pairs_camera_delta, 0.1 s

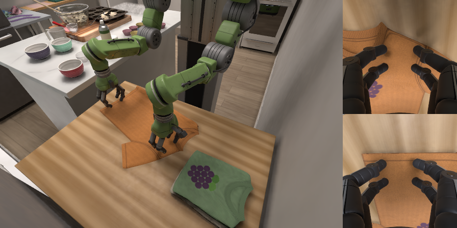R -284 -67 819, 2 69 72, 69 -54 49, 42, tips 19 -29 146, 18 29 146, -18 30 146, -18 -30 146. L -19 111 643, 2 69 72, -69 54 -49, 42, tips 19 29 146, 18 -29 146, -18 -29 147, -18 29 146. Base. Camera 578, -2 -69 -72

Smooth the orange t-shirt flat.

R: position x=+0 y=+9 z=+9 rotation rx=-0.1 ry=-0.1 rz=+0.0 grip=-1 thumb thumb_x=+0 thumb_y=+0 thumb_z=+0 index index_x=+0 index_y=+0 index_z=+0 middle middle_x=+0 middle_y=+0 middle_z=+0 ring ring_x=+0 ring_y=+0 ring_z=+0 | L: position x=+0 y=+9 z=+9 rotation rx=-0.2 ry=-0.1 rz=+0.1 grip=+1 thumb thumb_x=+0 thumb_y=+0 thumb_z=+0 index index_x=+0 index_y=+0 index_z=+0 middle middle_x=+0 middle_y=+0 middle_z=+0 ring ring_x=+0 ring_y=+0 ring_z=+0
